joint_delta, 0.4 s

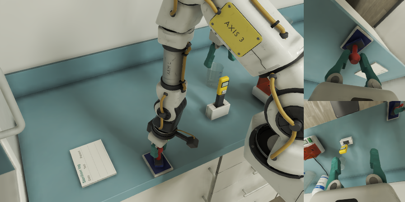R joints -40 26 -5 103 3 51 33, 398 63 273, 0 0 -100, 0 100 0, 72. L joints 25 46 2 132 9 -8 -10, 333 298 68, 15 7 -99, -39 92 0, 21. Torso joints 857. Camera -114 544 686, 68 -34 -65, -45 -89 0

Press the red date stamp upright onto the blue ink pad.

R500499500501500500500500 L502500500500499501499540
